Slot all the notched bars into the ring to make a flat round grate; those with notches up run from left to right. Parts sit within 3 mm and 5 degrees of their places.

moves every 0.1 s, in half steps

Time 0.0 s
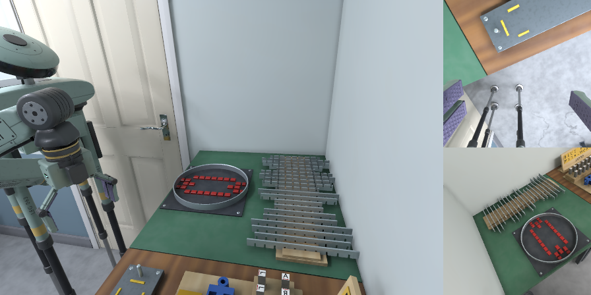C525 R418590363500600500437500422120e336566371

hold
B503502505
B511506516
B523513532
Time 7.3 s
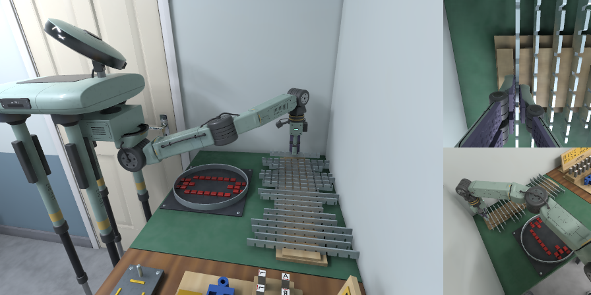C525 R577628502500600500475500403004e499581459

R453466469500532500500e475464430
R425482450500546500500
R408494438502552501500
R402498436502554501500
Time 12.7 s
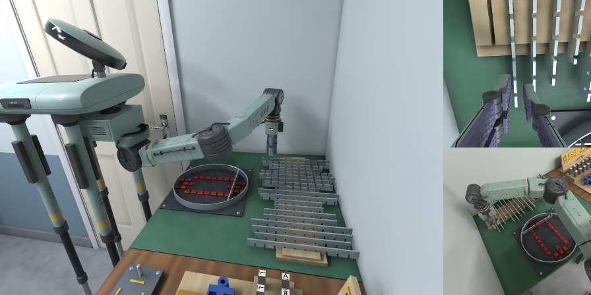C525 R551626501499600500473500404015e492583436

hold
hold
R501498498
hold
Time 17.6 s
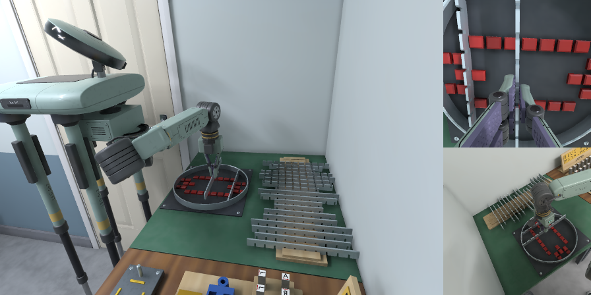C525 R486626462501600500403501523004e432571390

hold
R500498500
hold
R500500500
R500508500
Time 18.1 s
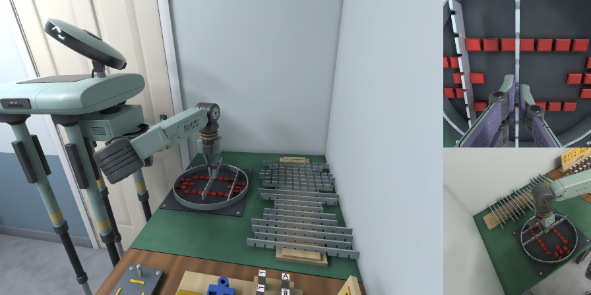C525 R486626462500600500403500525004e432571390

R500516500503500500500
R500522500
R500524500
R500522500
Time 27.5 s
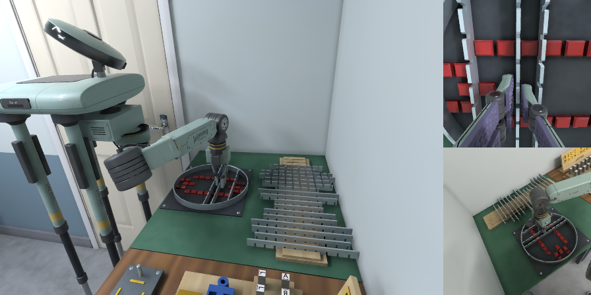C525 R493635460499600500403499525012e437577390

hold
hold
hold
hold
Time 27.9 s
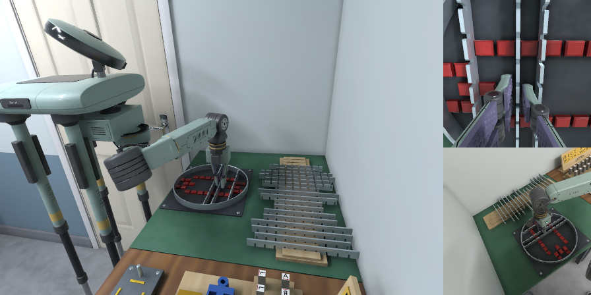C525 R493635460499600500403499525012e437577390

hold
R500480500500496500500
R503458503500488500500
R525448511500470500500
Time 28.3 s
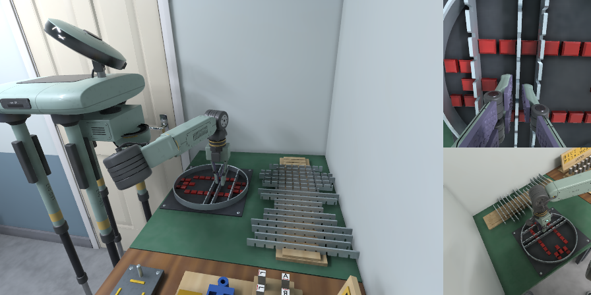C525 R493631461500600500402500521012e437575390

R550452521500454500503
R574472531500446500503
R587490537500444500500
R591500538500446500500
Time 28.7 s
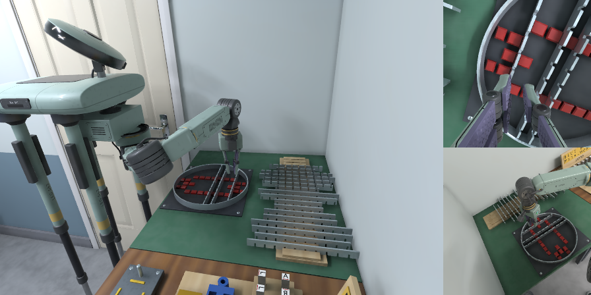C525 R507624466499600500401499483015e453576396

R591502538500446497500
R593502539500444497500
R594502540501444498500
R593504539500446500500
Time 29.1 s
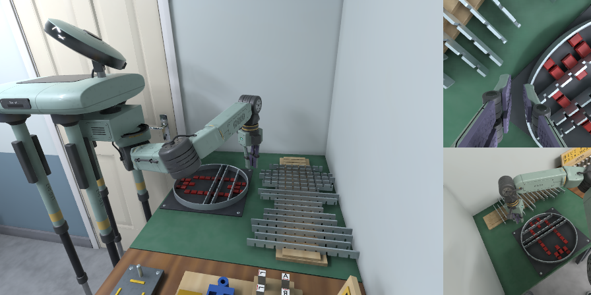C525 R527624474499600500416499446015e470580407

R594504537500446497500
R590504536500446497500
R587502537500444497500
R576502530500444497500
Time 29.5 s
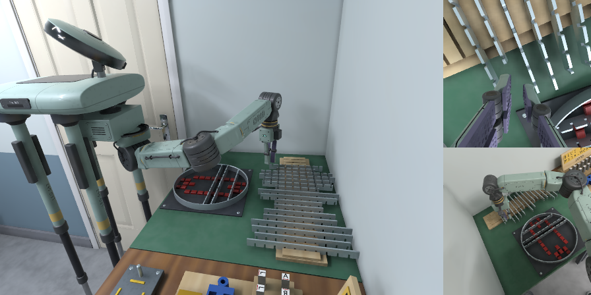C525 R547625482499600500445499417015e483583421

R563504524500448497500
R544506516501458498500
R528508510501470498500
R515506504500484497500
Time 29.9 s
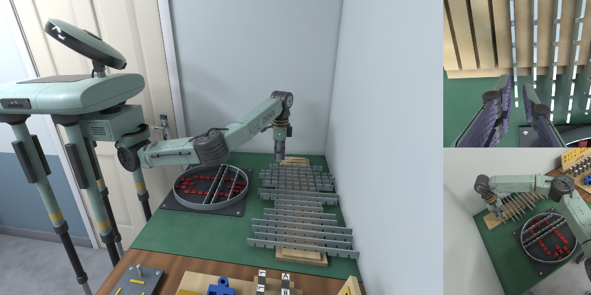C525 R557626486499600500474500404015e489585429

R504502501500494497500
R500500500
hold
hold
hold
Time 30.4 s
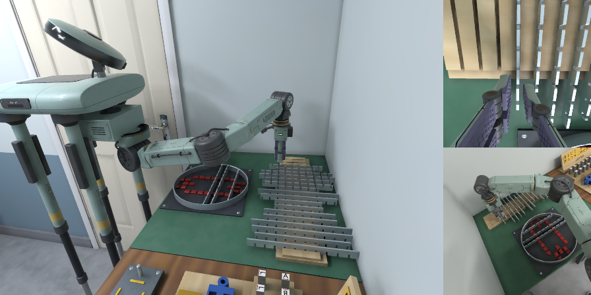C525 R557626486500600500476500403015e489585429

R500498500e500502503
Re499506504
Re499510507
R500498500e501514508
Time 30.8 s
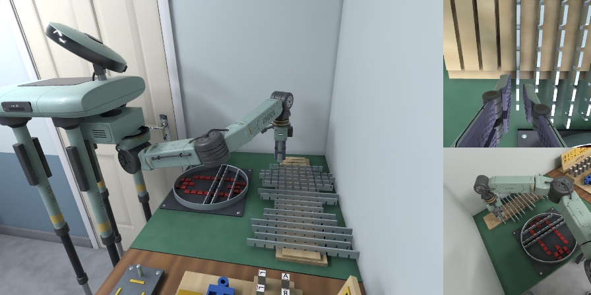C525 R557626486501600500476500403015e489586430

Re499516510
Re499518510
Re500520513
Re500520513
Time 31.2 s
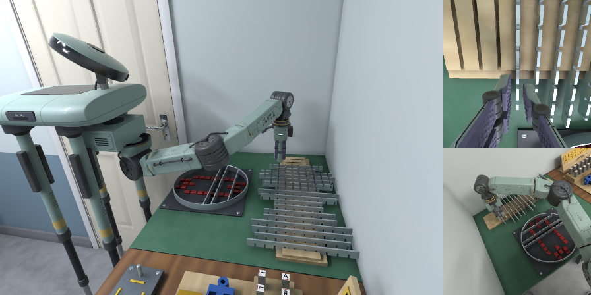C525 R557626486500600500476500403015e489590432

Re500520513
Re500520513
Re500518513
R500502500e500516513
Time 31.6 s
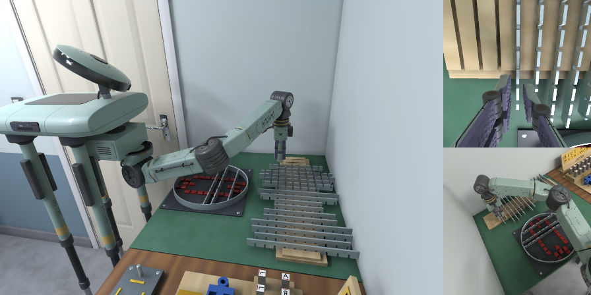C525 R557626486500600500476500403015e489594435

Re499514510
Re499510507
hold
hold
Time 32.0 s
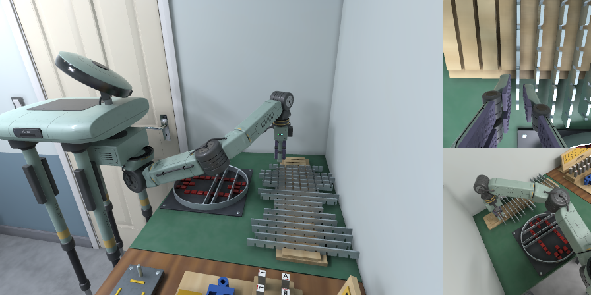C525 R557626486501600500476500403015e489596436

hold
hold
R518504494
R537506490
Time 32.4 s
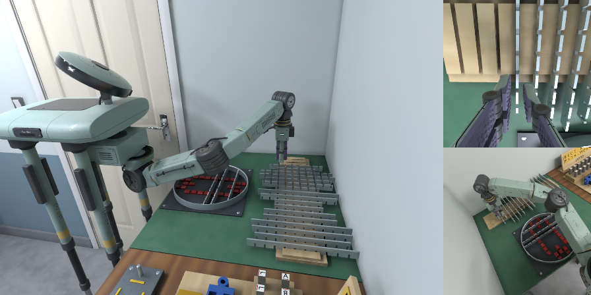C525 R559626485501600500476500403015e489597437

R552510488
R558512486
R553518487500500500500
R542524491
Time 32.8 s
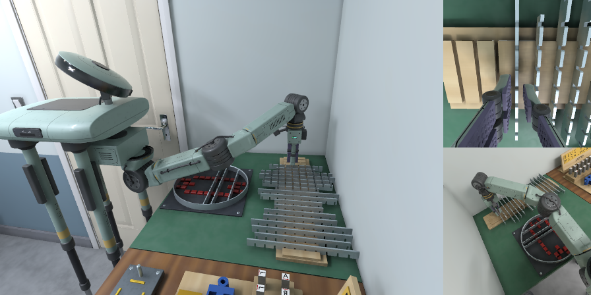C525 R571629482499600501476501403015e493598446

R525526495
R508524499498500499500
R501516498
R498510499
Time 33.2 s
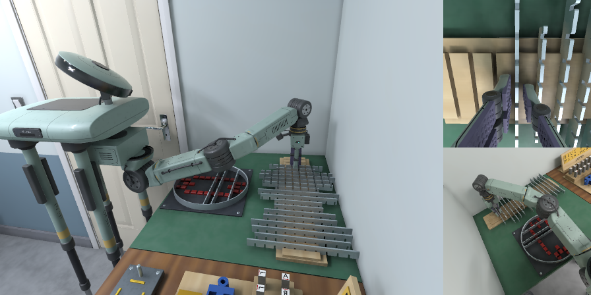C525 R573634482500600500476500403015e494600448

hold
hold
hold
R502500501500500500485
hold
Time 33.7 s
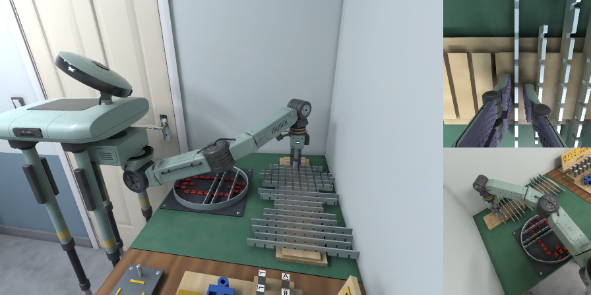C525 R573634482500600500476500403015e494601447

hold
hold
hold
hold
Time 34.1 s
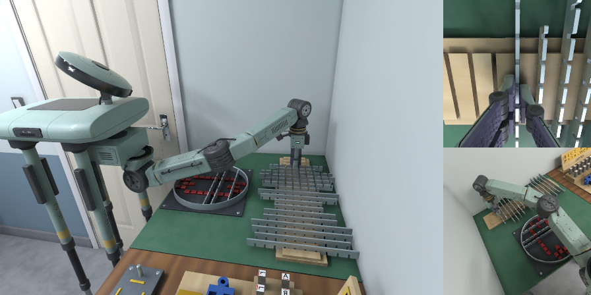C525 R573634482500600500476500403004e494601447

hold
hold
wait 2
R500482500
R498466499
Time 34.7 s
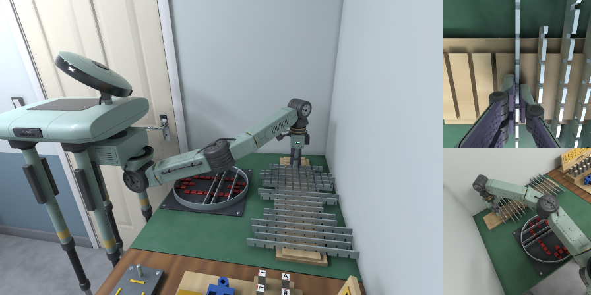C525 R573633482500600500476500403003e494600448

R487454500500506500500
R474454497500514500500
R441464492500526500500
R409482487500536500500
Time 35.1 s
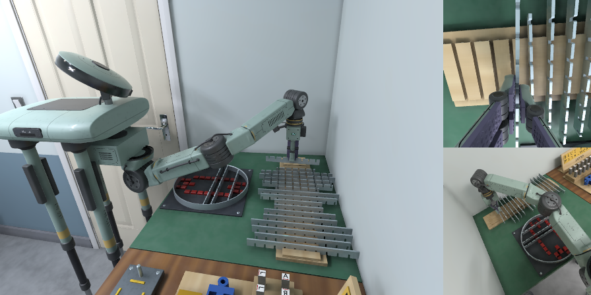C525 R567624481500600500466500406003e491596444

R388494484500542500500
R381498483500542503500
R378498484500542503500
R379498485500542503500
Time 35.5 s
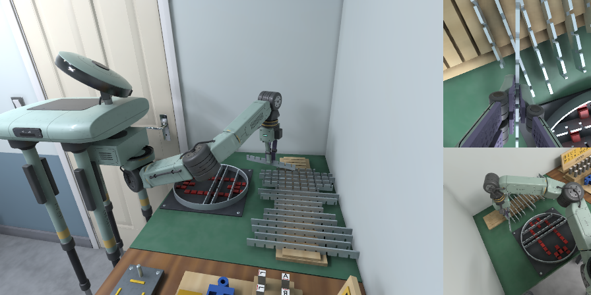C525 R542623478501600499439500421003e478593422

R378500484500544503500
R378500484502544504500
R379500485502544504500
R379498485500544503500
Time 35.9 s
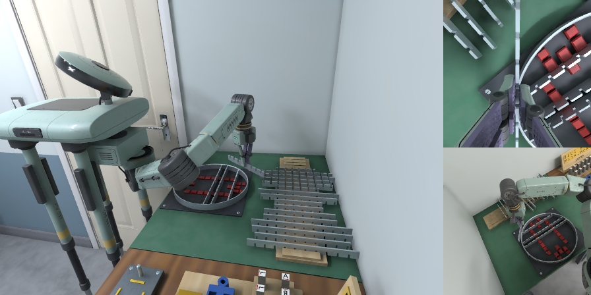C525 R516624475501600499417500445003e463590408

R379498485500542503500
R381498483502542501500
R378500484502544501500
R379500485500544503500
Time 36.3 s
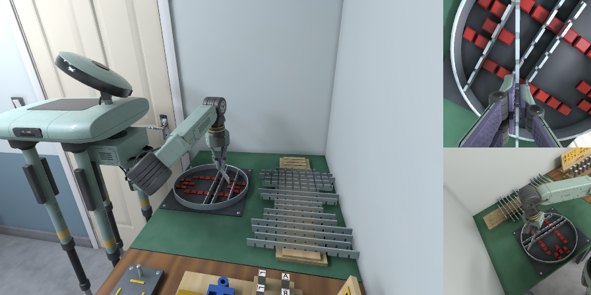C525 R490624472501600500404501473003e444587398

R384500486500544503500e400484476
R394498486500544503500e400488482
R408500488500544503500e408490488
R427502491500542503500e424494491
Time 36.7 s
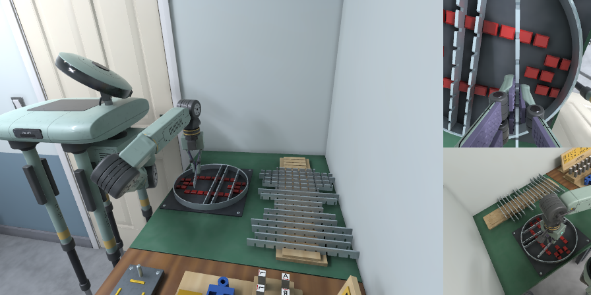C525 R467624470500600499400500506003e423584394

R450506494500534503500e458506491
R473510498502524501500e492520488
R488508498502514501500e505516491
Re505506497
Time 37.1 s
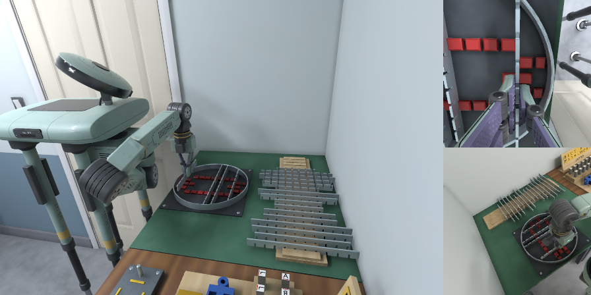C525 R460626469499600500403499525003e418587392

hold
hold
R500512500
R500522503501500498500
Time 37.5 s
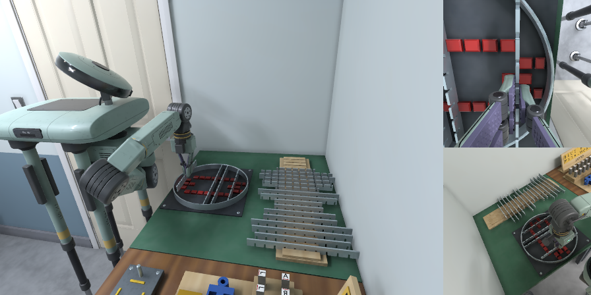C525 R460627469499600500403499525003e418587392

R502526501
R500524500
R498524499
R498524499
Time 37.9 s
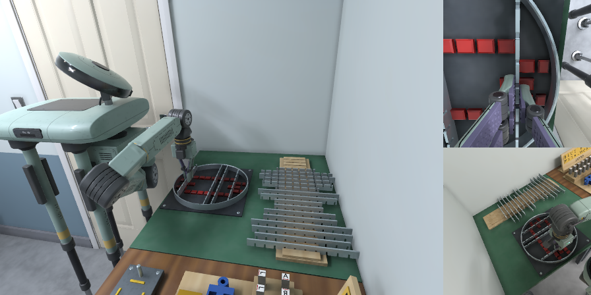C525 R460632469500600500403500525003e418590391

R500520500
R500516500501500498510
R500508500501500498506
R500502500500500500500
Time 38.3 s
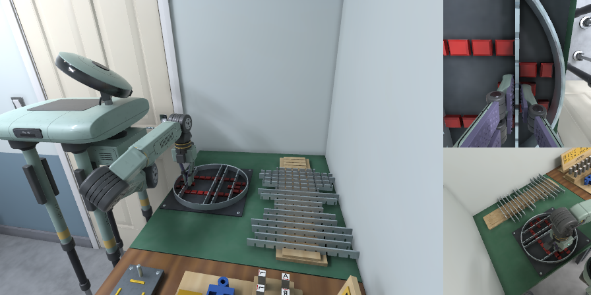C525 R460636469500600501403500525011e418591390

hold
hold
hold
hold
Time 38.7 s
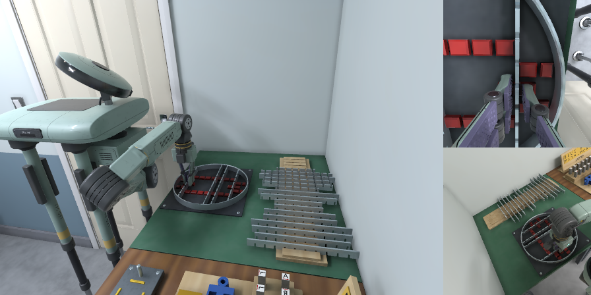C525 R460636469500600500403500525012e418591390

hold
hold
R500478500500496500500
R504456501500490500500
R529444503500476500500
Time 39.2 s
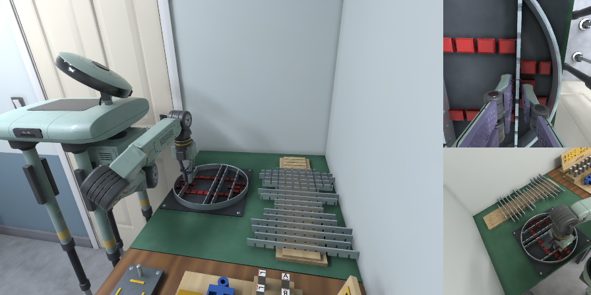C525 R460631469500600500402500522012e419590391

R556448505500462500503
R584470508500458500503e583498520
R606490511500458500503e592504525
R616500511500456500500e595510527
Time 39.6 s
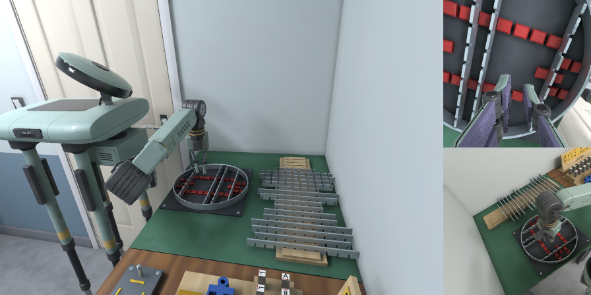C525 R477624470499600501400500492015e436590394

R620502512498456499500e596516531
R620504512500456497500e594522534
R619504514500456497500e587524537
R619504511500456497500e580520541
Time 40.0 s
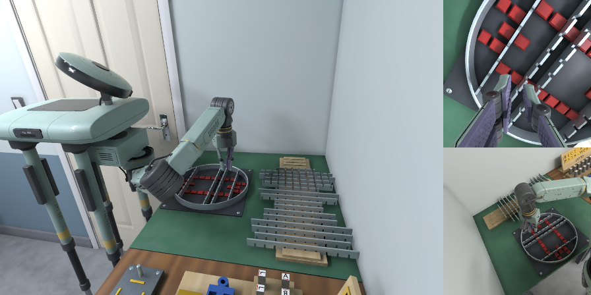C525 R502624472499600501408499461015e456594401

R620504512500456497500
R620504512500456497500e560494553
R617504513500456497500e552486557
R620500512500456497500e558498562
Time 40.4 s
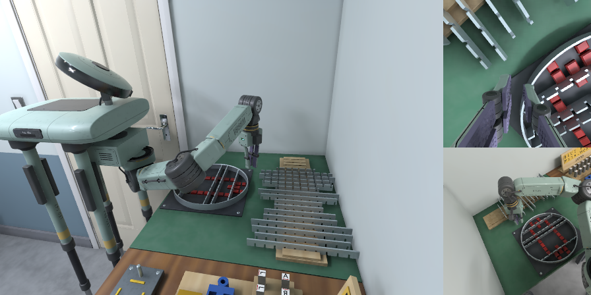C525 R527625475498600501425499434015e470595412

R620502512500456497500
R612504510500456497500
R600504508500456497500
R584504508501456496500
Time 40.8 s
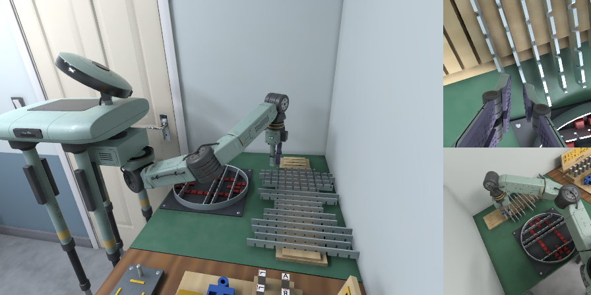C525 R551625476498600501451500413015e484597428

R570504507501458496500
R551506504500464497500
R531510503500476497500
R514508502500488497500
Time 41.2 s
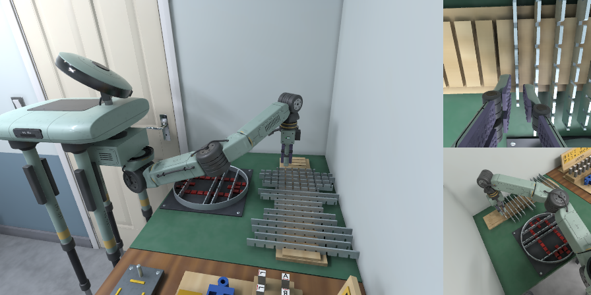C525 R562627478499600501474501403015e489598437

hold
hold
R518500494
R535504490498498499500
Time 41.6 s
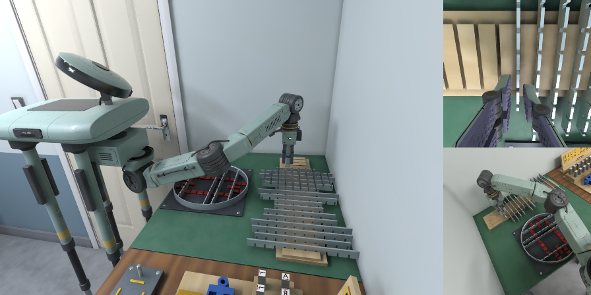C525 R564627477500600501476501403015e490598438

R539514491
R535522493
R521526494
R507524498
